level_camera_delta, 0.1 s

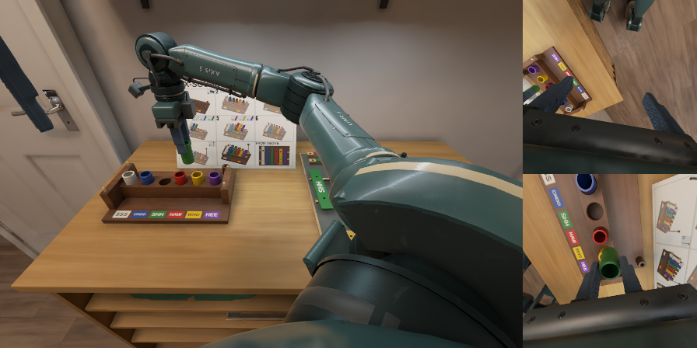R -199 269 460, 0 100 0, 0 0 100, 30. L -240 72 130, 0 100 0, -67 0 -75, 110. Base. Head -48 38. Camera 441, 0 62 78, 100 0 0

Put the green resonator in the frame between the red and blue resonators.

R449513490500500501494 L500500500500500500500 B500500500 E501500
